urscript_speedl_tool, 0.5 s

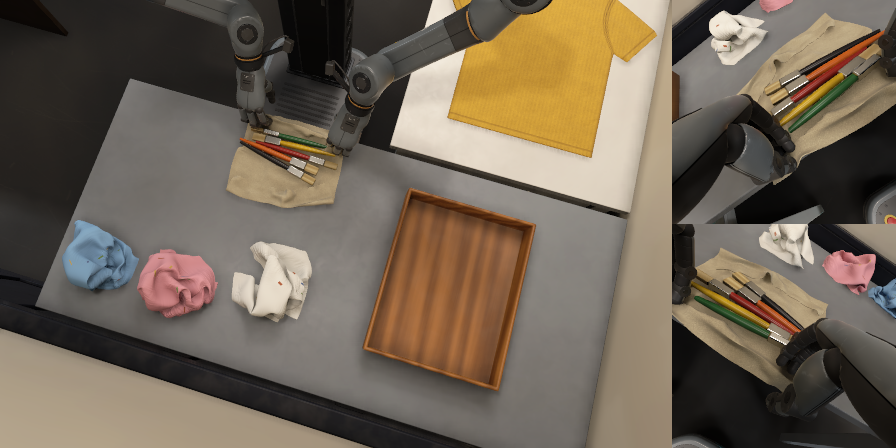R -168 1145 525, 19 98 5, -27 10 -96, 36, tips 16 20 124, 26 73 124, 6 73 125, -15 73 121. L 3 1146 455, -6 98 21, 38 -17 91, 4, tips 17 -36 124, 24 -57 125, 6 -57 125, -13 -57 121. Base. Camera 1165, 0 98 20, 100 0 0

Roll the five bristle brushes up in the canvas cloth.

speedl(in_tool([0.004, 0.000, -0.024, 0.00, 0.00, 0.00]), a=5) # right
rq_move(158) # right
set_thumb([0.000, 0.000, 0.000]) # right
set_index([0.000, 0.000, 0.000]) # right
set_middle([0.000, 0.000, 0.000]) # right
set_ring([0.000, 0.000, 0.000]) # right
speedl(in_tool([0.002, 0.001, -0.024, 0.00, 0.00, 0.00]), a=5) # left
rq_move(241) # left
set_thumb([0.000, 0.000, 0.000]) # left
set_index([0.000, 0.000, 0.000]) # left
set_middle([0.000, -0.002, 0.000]) # left
set_ring([0.000, 0.000, 0.000]) # left
set_base([0.000, 0.000, 0.000])
